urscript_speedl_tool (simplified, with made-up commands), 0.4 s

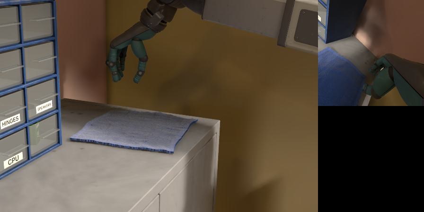R -74 260 1118, 1 100 -1, -96 1 28, 35, tips 15 22 122, 21 73 123, 4 72 123, -12 73 120, -28 75 107. Camera 363, 0 28 96, 100 -2 0

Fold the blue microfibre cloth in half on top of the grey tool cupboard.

speedl(in_tool([-0.012, 0.082, 0.084, 0.00, 0.00, 0.02]), a=5)
rq_move(160)
set_thumb([0.000, 0.000, 0.000])
set_index([0.000, 0.000, 0.000])
set_middle([0.000, 0.000, 0.000])
set_ring([0.000, 0.000, 0.000])
set_little([0.000, 0.000, 0.000])
